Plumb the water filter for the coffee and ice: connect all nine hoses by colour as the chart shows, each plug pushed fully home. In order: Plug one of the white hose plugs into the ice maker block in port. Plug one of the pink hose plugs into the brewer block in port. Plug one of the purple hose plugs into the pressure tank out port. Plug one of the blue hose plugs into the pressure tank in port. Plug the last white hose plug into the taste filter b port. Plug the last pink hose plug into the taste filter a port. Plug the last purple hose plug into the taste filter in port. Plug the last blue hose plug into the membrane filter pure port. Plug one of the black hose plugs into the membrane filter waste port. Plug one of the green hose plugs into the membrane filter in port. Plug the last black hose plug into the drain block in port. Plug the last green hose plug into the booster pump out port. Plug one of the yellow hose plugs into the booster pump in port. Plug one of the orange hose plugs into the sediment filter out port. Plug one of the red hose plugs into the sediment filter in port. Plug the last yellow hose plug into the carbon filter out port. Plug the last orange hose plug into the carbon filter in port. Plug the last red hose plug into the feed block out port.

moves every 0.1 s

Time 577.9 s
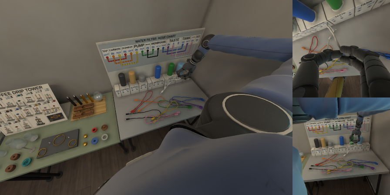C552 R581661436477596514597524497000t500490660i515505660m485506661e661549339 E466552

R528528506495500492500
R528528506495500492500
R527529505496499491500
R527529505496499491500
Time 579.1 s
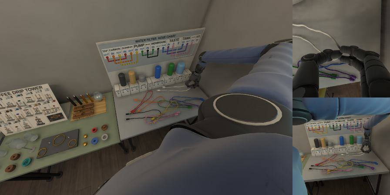C552 R621706445499600499600501498000t500490660i515505660m485506661e648559356 E466552

R529529501
R528528501
R524524500502499499500e490512511
R517517500e490508511
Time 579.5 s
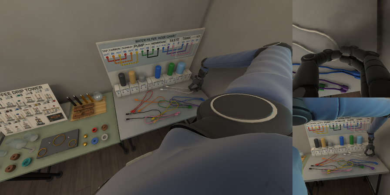C552 R633719445500600499600500499000t500490660i515505660m485506661e645563359 E466552

R509507500e493507507
R503500499
hold
hold
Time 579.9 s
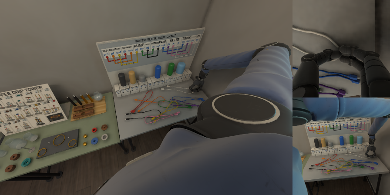C552 R636722446500600500600500499000t500490660i515505660m485506661e644564359 E466552

hold
R498487492500502500500
R496476484500503500500
R494470474500504500500
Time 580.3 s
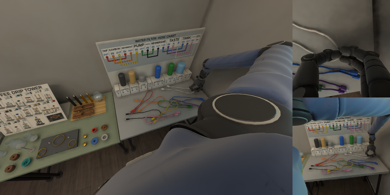C552 R635717442500600500600500497000t500490660i515505660m485506661e648560355 E466552

R491470466500505500500
R490476460499505500500
R489483457499505501500
R488487455499505501500
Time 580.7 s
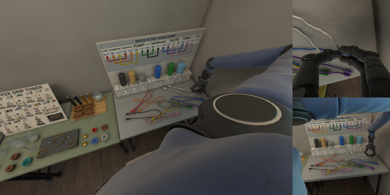C552 R631707427500600501599500489000t500490660i515505660m485506661e658552343 E466552

R489489453499504501500
R488491454499504501500
R488492453500505500500e513491477
R489495452500505500500e512492477
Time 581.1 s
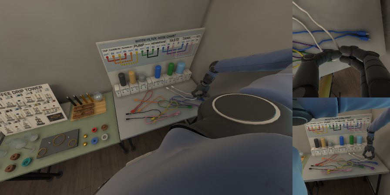C552 R627703409500600501599500483000t500490660i515505660m485506661e666545331 E466552

R489497452499505501500e510492480
R489498453499505501500
R488499457499504501500
R491499465499503500500
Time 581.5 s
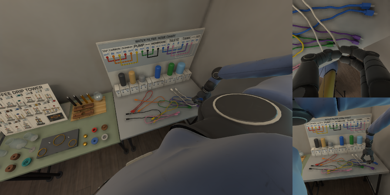C552 R621702387500600500597500475000t500490660i515505660m485506661e670541322 E466552

R495499477500502501500
R504500499500500501500
R514502519499498500500
R520505533499497500500e495511514
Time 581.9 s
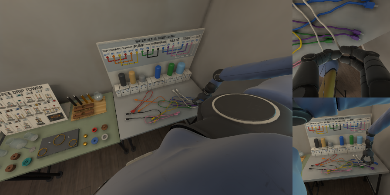C552 R623703386500600500597500475000t500490660i515505660m485506661e670540322 E466552

R523505540500497500500
R524505544500497500500
R524505542500496500500
R522506543501496499500
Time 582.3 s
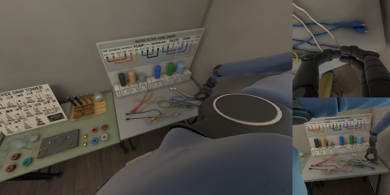C552 R633707404499600499598501480000t500490660i515505660m485506661e666545330 E466552

R519508544501497499500
R514511545501497499500
R511514544501496499500
R509517543501496499500
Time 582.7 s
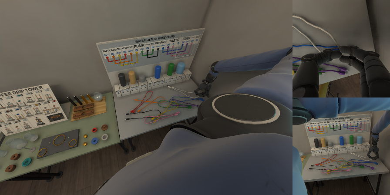C552 R641713424499600499599501486000t500490660i515505660m485506661e658552343 E466552

R507519540501497499500
R504519529501497499500
R501517517
R500509506502499499500
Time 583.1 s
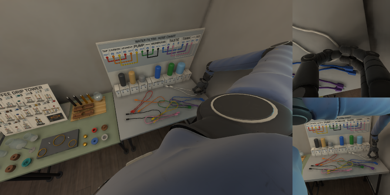C552 R643721437499600499599501490000t500490660i515505660m485506661e649561354 E466552

hold
hold
hold
R499499499500500500500
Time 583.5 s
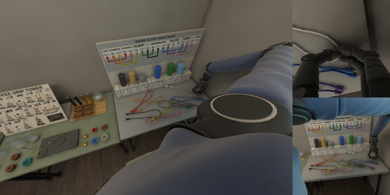C552 R643723438500600500600500491000t500490660i515505660m485506661e649561355 E466552

Rt500514490i500489493m500489493
R500498499t500502497i500502500m500501499
Rt500482504i500522505m500522505
Rt500475505i500533507m500528507
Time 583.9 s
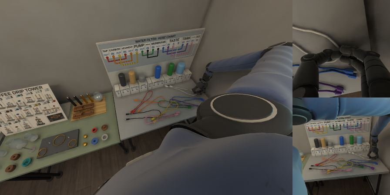C552 R643723438500600500600500491000t500489659i515506660m485506660e649561355 E466552

Rt500475505m500526506
Rt500484502i500518503m500518503
hold
hold
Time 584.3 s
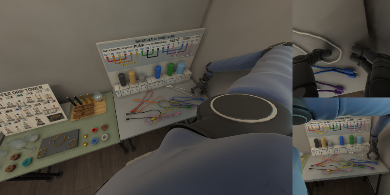C552 R643723438500600500600500491054t500462664i515538667m485537667e649561355 E466552

hold
hold
hold
Rt500499501
hold
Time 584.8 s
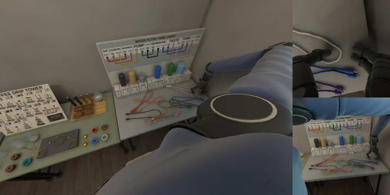C552 R643723438500600500600500491057t500459666i515539667m485539668e649561355 E466552

hold
R499498499
R498498499
R497498499
R496498499
R496498499
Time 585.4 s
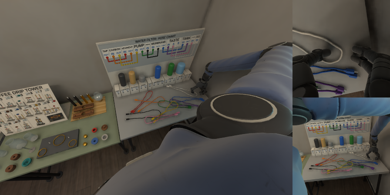C552 R642723439500600500600500491057t500459666i515539667m485539668e649561355 E466552

R496498499
R496497499
R495494499
R495489499
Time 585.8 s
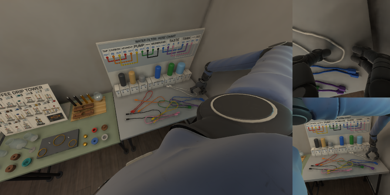C552 R640722439500600500600500491057t500459666i515539667m485539668e649561355 E466552

R494482499
R493476499
R491472499
R492473499
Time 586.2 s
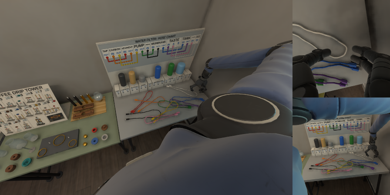C552 R638714439500600501600500491057t500459666i515539667m485539668e652557351 E466552

R495484499
hold
hold
hold
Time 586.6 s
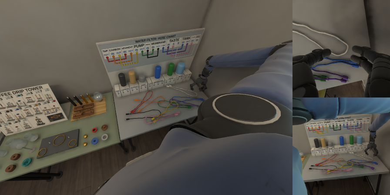C552 R636709439500600500600500491057t500459666i515539667m485539668e653556351 E466552

R488498503500506500500
R477497508500512500500
R474498510500520500500
R476499509500528500500
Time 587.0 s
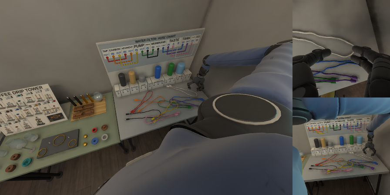C552 R629709442500600500597500477057t500459666i515539667m485539668e650558354 E466552

R477499508500531500500
R478498508500531500500
R478499507500531500500
R478499507500532500500
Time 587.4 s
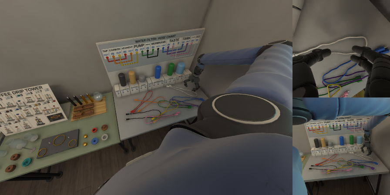C552 R619709446500600500576500435057t500459666i515539667m485539668e646561358 E466552

R478499508500532500500
R478499508500531500500e485507515
R478498508501531500500e486507515
R477498509501533500500e485509515
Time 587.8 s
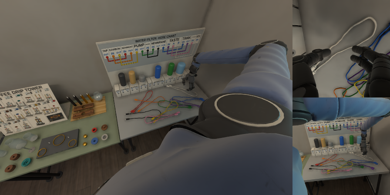C552 R610709450500600500537500407057t500459666i515539667m485539668e641562363 E466552

R479500507500532500500e484509514
R481501506500531500500
R484505505500531500500
R487508504500529500500
